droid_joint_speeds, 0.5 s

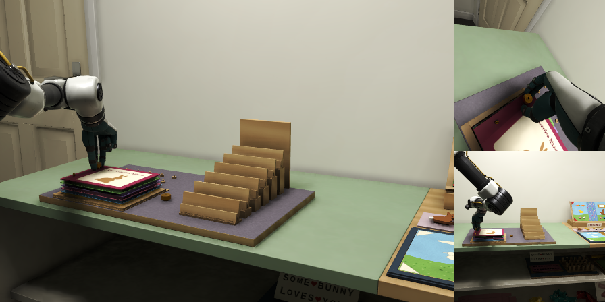R joints -19 43 111 39 -49 2, 367 -381 79, -1 -1 -100, 98 22 -1, 27, tips 15 26 124, 24 68 125, 6 68 125, -10 42 59, -21 41 53. Torso joints 432. Base. Camera -793 -989 400, 95 21 -23, 21 -98 -1

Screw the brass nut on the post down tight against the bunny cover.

[0.54, 0.06, -0.51, 1.19, -0.80, -2.02, 0.71, 0.000, 0.000, 0.000, 0.000, 0.000, 0.000, 0.000, 0.000, 0.000, 0.000, -0.002, 0.002, 0.000, 0.000, 0.000, 0.000, 0.000, 0.000, 0.000]
